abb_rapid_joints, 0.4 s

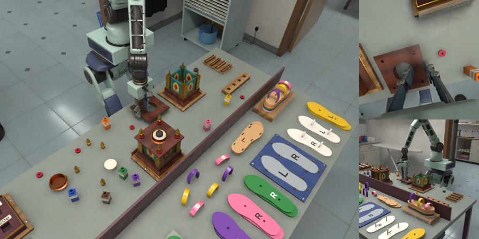R joints 14 32 -14 129 20 21 -44, 359 -163 823, 0 0 -100, 0 -100 0, 36. Torso joints 354. Base. Camera 1030 -713 1746, -41 52 -75, 73 68 6
MoveAbsJ [14.3,31.5,-13.5,129.1,19.6,21.0,-44.3], vmax, fine, tool0;
g_MoveTo 35.8;
Set_torso [353.9];
Set_base [0.0,0.0,0.0];

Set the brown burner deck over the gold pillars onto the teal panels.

MoveAbsJ [7.7,20.9,-19.9,129.0,13.2,31.9,-37.7], vmax, fine, tool0;
g_MoveTo 0.0;
Set_base [-0.1,-0.2,0.0];
